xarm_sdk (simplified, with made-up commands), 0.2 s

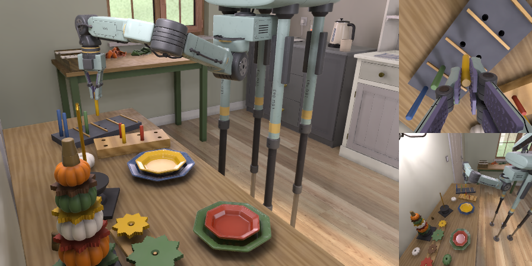R 646 -286 156, 2 1 -100, -70 71 -1, 9. Base. Camera 1159 877 499, -61 -69 -38, -75 66 0
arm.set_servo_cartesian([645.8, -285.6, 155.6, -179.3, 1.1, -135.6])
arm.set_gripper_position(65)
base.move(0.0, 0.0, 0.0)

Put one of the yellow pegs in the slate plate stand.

arm.set_servo_cartesian([640.9, -300.0, 134.3, -179.1, 0.9, -135.6])
arm.set_gripper_position(2)
base.move(0.1, 0.0, 0.0)
